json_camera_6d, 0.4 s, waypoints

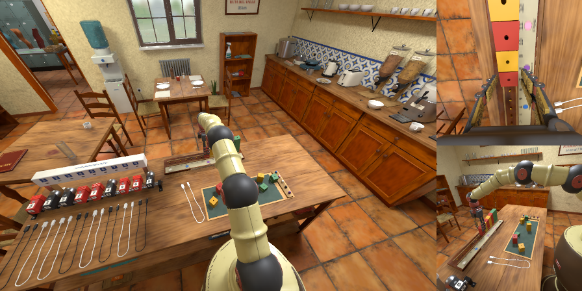R -96 29 1190, 0 73 69, 25 67 -70, 58. Base. Camera 947, 0 -73 -69
{"arm": {"position": [-0.096, 0.029, 1.190], "rotation": [0.968, -0.172, 0.182, 0.251, 0.666, -0.702], "gripper": 0.058}, "base": [0.000, 0.000, 0.000]}

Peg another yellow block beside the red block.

{"arm": {"position": [-0.092, 0.004, 1.160], "rotation": [0.967, -0.175, 0.185, 0.255, 0.664, -0.703], "gripper": 0.058}, "base": [0.000, 0.000, 0.000]}
